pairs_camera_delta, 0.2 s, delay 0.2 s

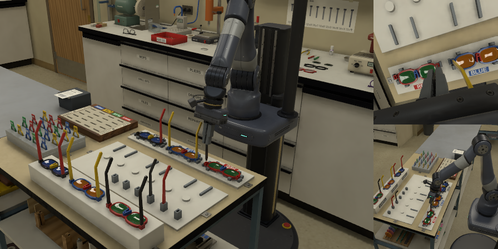R 70 55 1404, -14 96 26, -74 -28 61, 4. Base. Camera 730, 1 -91 -41

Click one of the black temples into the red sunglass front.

position x=+0 y=+13 z=+5 rotation rx=+0.1 ry=-0.1 rz=-0.1 grip=-4
